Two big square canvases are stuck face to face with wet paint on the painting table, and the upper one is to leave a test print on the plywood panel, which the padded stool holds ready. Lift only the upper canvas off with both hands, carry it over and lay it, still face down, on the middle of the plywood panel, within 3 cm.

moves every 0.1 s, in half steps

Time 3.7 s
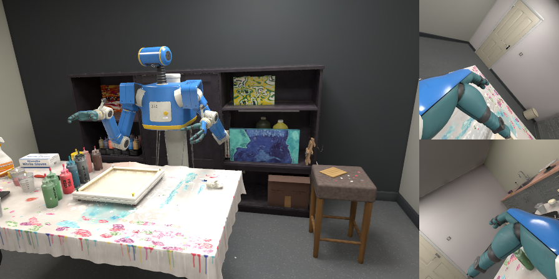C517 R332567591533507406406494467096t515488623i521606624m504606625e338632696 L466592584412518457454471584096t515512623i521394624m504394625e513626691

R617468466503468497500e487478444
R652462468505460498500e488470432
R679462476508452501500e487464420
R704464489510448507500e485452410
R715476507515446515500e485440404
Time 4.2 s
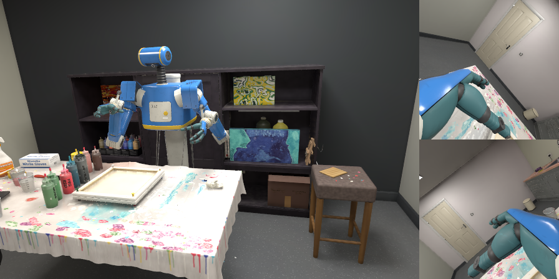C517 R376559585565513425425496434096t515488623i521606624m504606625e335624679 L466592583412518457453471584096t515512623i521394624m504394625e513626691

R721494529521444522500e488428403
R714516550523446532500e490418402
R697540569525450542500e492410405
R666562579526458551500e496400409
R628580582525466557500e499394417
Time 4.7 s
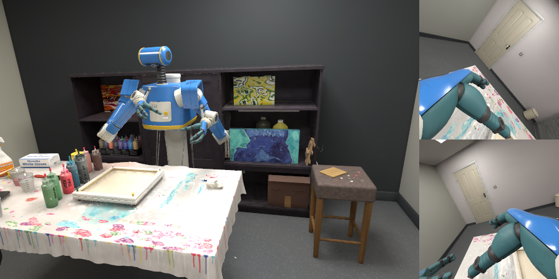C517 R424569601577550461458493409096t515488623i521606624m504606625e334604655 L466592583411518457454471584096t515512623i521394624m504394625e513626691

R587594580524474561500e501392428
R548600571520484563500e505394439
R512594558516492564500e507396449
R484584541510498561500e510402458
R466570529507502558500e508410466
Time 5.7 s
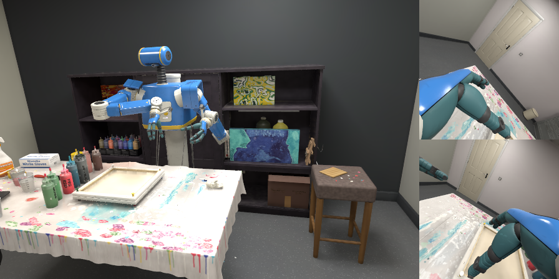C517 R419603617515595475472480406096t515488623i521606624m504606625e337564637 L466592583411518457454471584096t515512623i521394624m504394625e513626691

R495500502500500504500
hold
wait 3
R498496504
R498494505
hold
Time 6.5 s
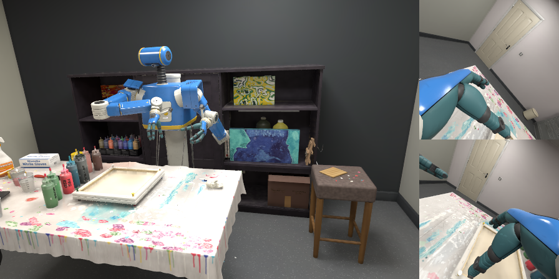C517 R419603617515596475472480406096t515488623i521606624m504606625e337563637 L466592583411518457454471584096t515512623i521394624m504394625e513626691

hold
hold
B500498500
B500488500
B500473500
B500458500
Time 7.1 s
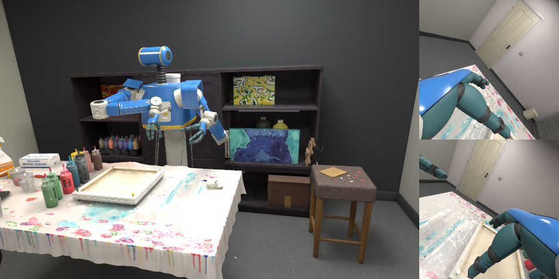C517 R418603618514596475473480406096t515488623i521606624m504606625e332563638 L465593584411518457454471584096t515512623i521394624m504394625e508626692

B500447500
B500441500
B500441500
B500447500
B500457500
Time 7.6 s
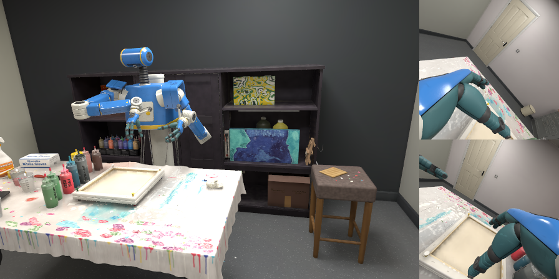C517 R387602626515596475472480406096t515488623i521606624m504606625e304563645 L434592592412518457454472584096t515512623i521394624m504394625e479626699

B500470499
B500486499
hold
hold
hold
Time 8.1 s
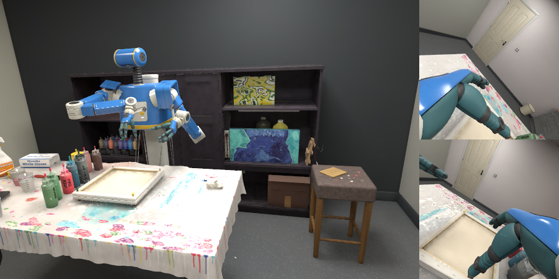C517 R378603628515596475472480406096t515488623i521606624m504606625e298563647 L425592594411518457454471584096t515512623i521394624m504394625e472626701

hold
hold
R491502505t500503501i500497501m500496500e498492499 L476502494499506493500t500497501i500503501m500504500 B500500500
R494510504t500512501i500488501m500488500e503486499 L464512482497512486500t500489501i500512501m500512500
R499518502m500488500e501486498 L453520468497516477500t500488501m500512500
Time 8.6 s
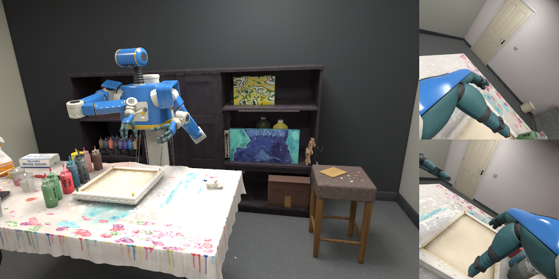C517 R378604628515596475472480406094t515492624i521601626m504601625e297562647 L422594592411522461456474586094t515508624i521399626m504399625e473626698

R500522500t500512500i500489500m500488500e498492499 L446526459497520472500t500488500i500511500m500512500
R497522501t500511500i500489500m500488500e497502501 L435528454498522471500t500489500i500510500m500512500
R495524502t500512500i500488500m500488500e499508502 L428528455496524470500t500488500i500512500m500512500
R494524504t500502500i500500499m500497500 L425528456497524468500t500498500i500505500m500506500
R496526505t500509500i500497500m500499500 L426530455497526468500t500492500i500503500m500501500
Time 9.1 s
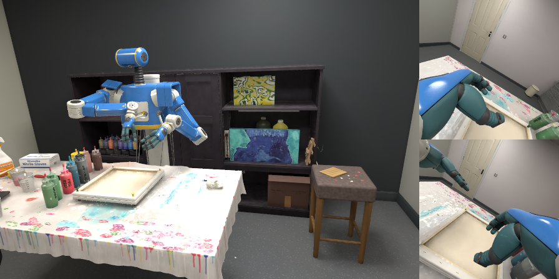C517 R379609628515596475472480406059t515509624i521583626m504584625e297562647 L409602582412540475466485593060t515491625i521416626m504416625e474622680

R497524503t500504500i500495500m500495500 L429530454497526468500t500497500i500504500m500504500
R497526503i500494500m500495500 L428530455497524468500
R497526503i500499500m500499500 L428528455495524467500t500498500i500502500m500502500
R497524503t500511498i500494499m500497499 L427528457496524470500t500487498i500508499m500504499
R497524503t500499500i500499500m500499500 L426530455497526468500t500497500i500503500m500502500
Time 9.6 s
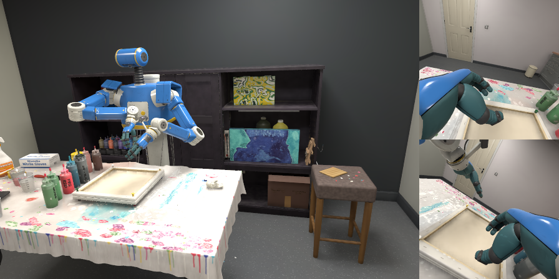C517 R378617628515596475472480406049t515516624i521580625m504581625e297567648 L390612570424565493487495599048t515484624i521422625m504420625e469615658

R497524503t500505500i500495500m500496500 L427530457497524468500t500501500i500499500m500501500
R496526505t500496501i500502501m500500501 L426530455495524467500m500499500
R497526503i500502500e499510502 L425530456496524470500t500503500m500499500
R497526503m500501500e499508502 L423530456496526470500
R497524503 L427530457496524470500
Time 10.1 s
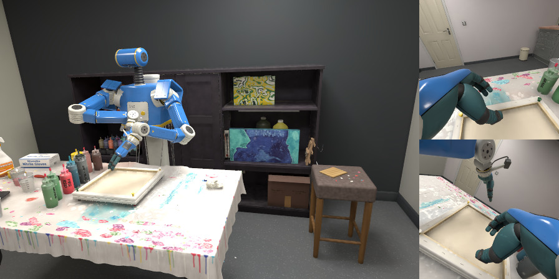C517 R377624628515596475472480406048t515515625i521579625m504579626e296570648 L373621558445583506508498600049t515485624i521421625m504421625e455606639

R497522503 L428528460496522470500
R497522503 L433526464495520472500
R497518503 L442522468495518476500
R497514503 L456518476497514481500
L475508487499508488500
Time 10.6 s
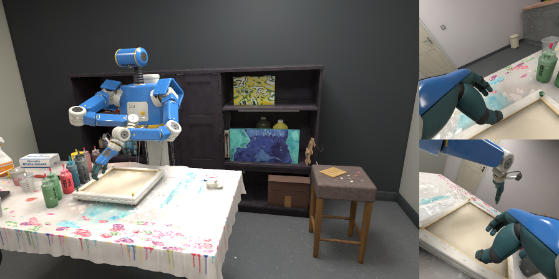C517 R377629628515596475472480406049t515515625i521579625m504579625e296573649 L359628549465593511523497597050t515485624i521421625m504421625e437597628

R499500502
L499496502
hold
hold
hold
hold
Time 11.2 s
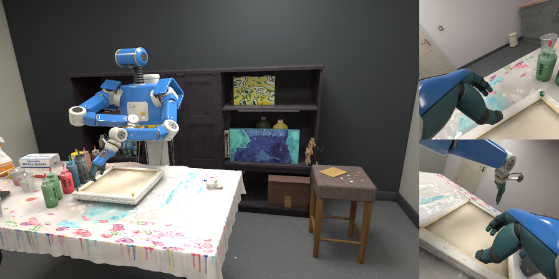C517 R377630628515596475472480406049t515515625i521579625m504579625e296573649 L357629548468594512525497597050t515485624i521421625m504421625e435596627

L498496504
hold
L498496504
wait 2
R502512505 L502510505
R504528506 L504526506
R506542507e510522502 L508544508
R508546506e514522502 L508548506
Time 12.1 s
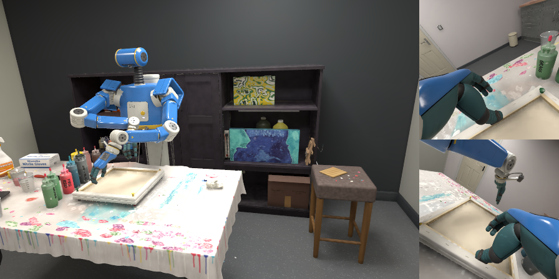C517 R377635628515596475472480406049t515515625i521579625m504579625e297576650 L358634549468594512525497597050t515485624i521421625m504421625e436598629

R508548506e514526504 L508550506
R508546506e510528507 L508546506
R504542506e508524506 L507542505
R505540504e508522506 L505540504
R501536503e504520506 L503536503
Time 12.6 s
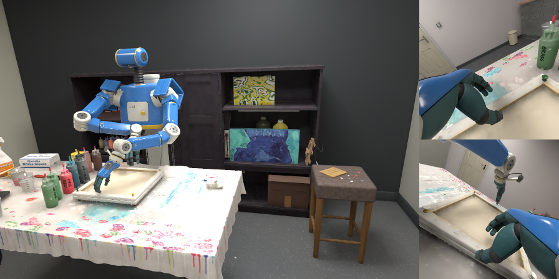C517 R379647629515596475472480406049t515515625i521579625m504579625e301582651 L360646550468594512525497597050t515485624i521421625m504421625e436602631

R499530502e504518506 L499530502
R498528504e502516505 L498526504
R499524502e502512505 L498522504
R499518502e502510505 L501520503
R499514502e501508503 L501514503
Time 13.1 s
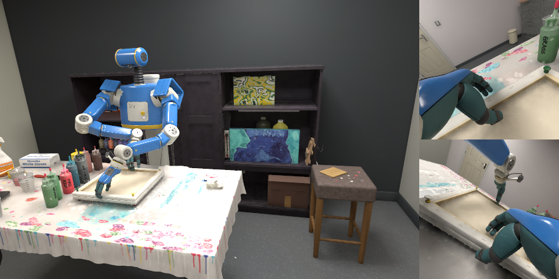C517 R379654629515596475472480406049t515515625i521579625m504579625e302586652 L360653550468594512525497597050t515485624i521421625m504421625e434604633

R499508502e499506502 L499508502
R499502502e500502500 L499500502
Re500498500
hold
hold
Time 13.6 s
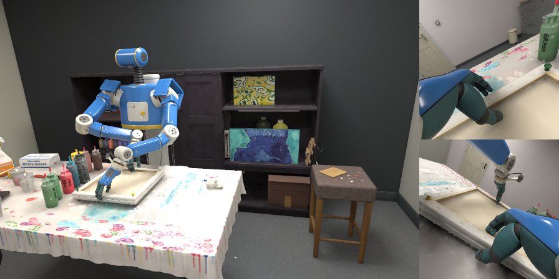C517 R379655629515596475472480406049t515515625i521579625m504579625e302587652 L360654550468594512525497597050t515485624i521421625m504421625e434604633

hold
R499502502 L499502502
R499504502 L499504502
R499504502 L498504504
R499504502
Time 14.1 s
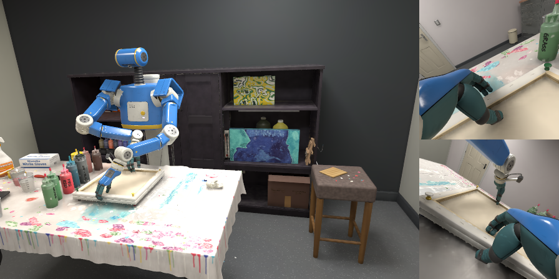C517 R379656629515596474472479406049t515515625i521579625m504580625e302587652 L360655550468594512525497597050t516485624i521421625m504421625e434604633

R499504502501502498500
hold
Lt499500500
Rt500506499i500495500m500495500 Lt499495500i500505500m500505500
hold
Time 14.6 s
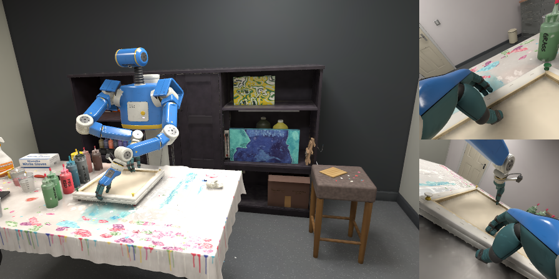C517 R379656629515595474471479407045t515518624i521577625m505578625e302588653 L360655550468594512525497597045t516484624i521423625m504423625e434605633

Rt500505500i500495500 Lt499495500i500505500m500505500
Rt500503500i500495500m499496500 Lt499496500i500505500m500505500
Rt500503500i500495500m499496501 Lt499496500i500505500m500505500
Rt500503500i500496500 Li500505500m500505500
Rt500503500i500496500m500497501 Lt499497500i500506500m500499500
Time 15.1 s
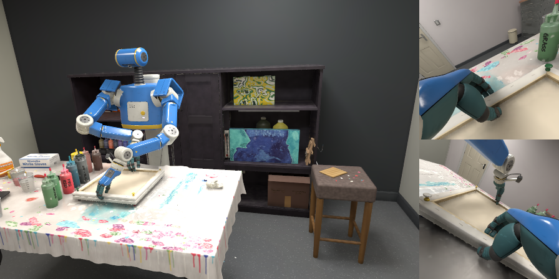C517 R379656629515595474471479407033t515523624i521570625m504573624e302587653 L360655550468594512525497597033t516478624i521430626m504430625e434604633

Rt500503500i500496500m500496501 Lt499497500i500501500
Rt500503500i500496500 Lt499496500
Rt500504500i500495500m500497501 Lt499496500
Rt500499500i500495500m500497501 Lt499496500
Ri500501500m500497501 Lt499497500
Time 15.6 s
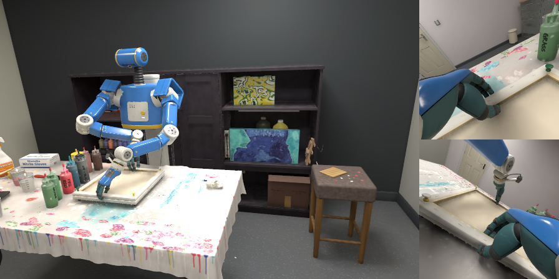C517 R379655629515595474471479407027t515524624i521565626m504568624e302587652 L360655550468594512525497597029t517473624i521431626m504427625e434605633

Ri500501500m500497501 Lt499497500
Rm500497501 Lt499496499i500505499m500502499
Rt500501500i500498500m500502501 Lt500486496i500511497m500506498
Rt501511498i500492498m500499500 L500502500t501477492i499517495m500509498
Rt502521495i499486496m500496499 Lt501476491i499517494m500507498
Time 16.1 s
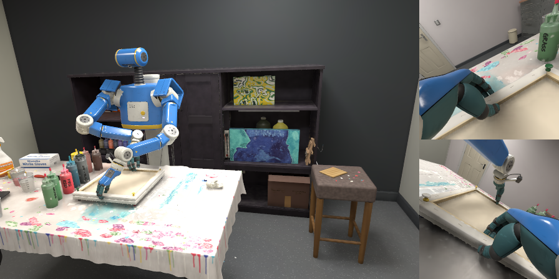C517 R379655629515595474471479407026t515525624i521566626m505567624e302587652 L360655550468594512525497597024t517470624i521432625m504430624e434605633

Rt502527491i499482493m500493498 Lt501476491i499518494m500508498
R498504504i499482493m500492498 L501500503
R498500504i499480493m500491498 L501496503
R500494504 L501490503
R500488504 L499484502
